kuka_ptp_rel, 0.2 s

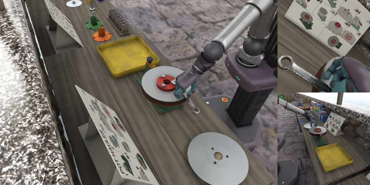R joints -31 21 -5 98 -16 27 28, 553 235 906, 0 0 -100, 98 20 0, 14, tips 17 26 106, 17 68 108, 6 43 74, -10 40 66, -21 39 59. Torso joints 536. Base. Camera 917 863 1674, -16 -66 -73, -97 22 1

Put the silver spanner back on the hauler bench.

GRIP(7.7)
SET_thumb({thumb_x 0.5, thumb_y 4.9, thumb_z 0.1})
SET_index({index_x 0.1, index_y -5.2, index_z -0.3})
